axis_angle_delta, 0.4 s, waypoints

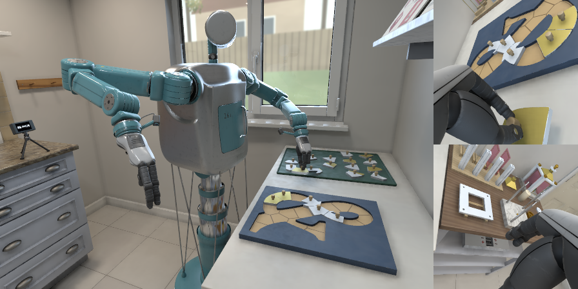R 191 -539 258, 0 0 -100, 88 -47 0, 96, tips 15 -12 123, 21 106 124, 4 106 125. L 366 213 84, 0 0 -100, -64 77 0, 2, tips 15 -35 124, 16 -59 125, 7 -45 65. Base. Camera 635 -908 527, -52 80 -28, 84 54 -4

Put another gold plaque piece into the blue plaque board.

right position: 0.0 0.0 0.0
left position: -1.1 -12.1 0.0; rotation: 0.01 -0.01 -1.00 26.1; gripper: 0.0; thumb: 0.1 -0.6 -0.1; index: 0.1 0.6 -0.2; middle: 0.0 0.0 0.0
base: 0.0 0.0 0.0
